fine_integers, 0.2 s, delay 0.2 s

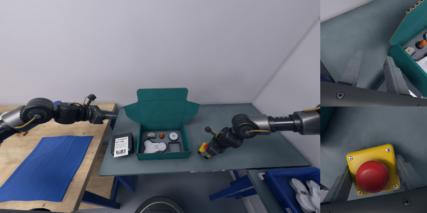R 433 -264 890, 16 20 -97, 77 -64 0, 67. L 537 294 1063, 56 -52 -65, -68 -73 0, 35. Base. Camera 133 3 1526, 72 3 -69, 4 -100 0
43273,-26391,88971,-27220,-12809,-3522,6653,53717,29376,106326,24181,-9598,11210,3516,0,0,0

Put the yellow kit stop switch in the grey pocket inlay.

46132,-23792,97497,-25222,-15900,-3300,5495,53707,29404,106334,24179,-9596,11213,3516,0,0,0
